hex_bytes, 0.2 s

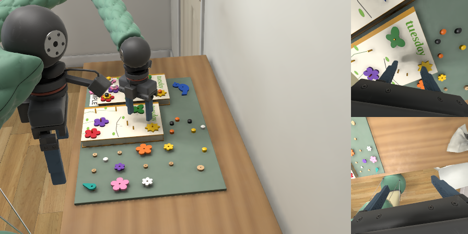R -200 433 535, 0 100 0, 18 0 -98, 110. L -121 702 1059, 0 100 1, 85 0 -53, 60. Camera 775, -1 56 83, 100 1 0

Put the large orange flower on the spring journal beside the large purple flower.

8027FB7FE80080080200064896E7FF8027FA73073B
